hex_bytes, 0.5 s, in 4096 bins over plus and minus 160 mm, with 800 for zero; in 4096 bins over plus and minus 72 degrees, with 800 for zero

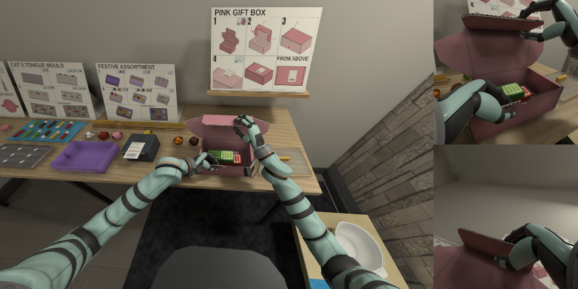R 68 350 386, -62 23 75, 2 -95 30, 18, tips 15 28 103, 17 59 105, 2 59 106. L -6 490 302, 70 71 -5, -7 0 -100, 2, tips 13 -32 104, 18 -46 105, 4 -46 106. Base. Head 4 42. Camera 558, -1 76 65, 100 1 0

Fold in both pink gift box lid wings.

84D8847988B17FB89B9F87F181B8058037CA8048077F4804803800803800800800AD57FD8A08028027667FF800764802800800800800800
